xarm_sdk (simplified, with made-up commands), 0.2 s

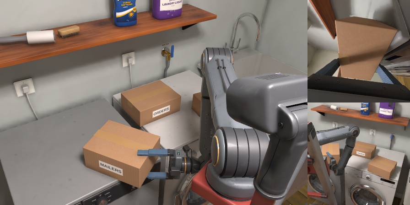R 382 -38 910, 76 64 0, 0 0 -100, 119. Camera -147 538 1774, 52 -63 -58, -76 -65 3
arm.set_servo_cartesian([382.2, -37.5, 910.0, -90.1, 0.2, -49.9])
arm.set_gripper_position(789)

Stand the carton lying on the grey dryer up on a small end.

arm.set_servo_cartesian([386.3, -36.2, 921.9, -92.7, 1.4, -49.9])
arm.set_gripper_position(751)
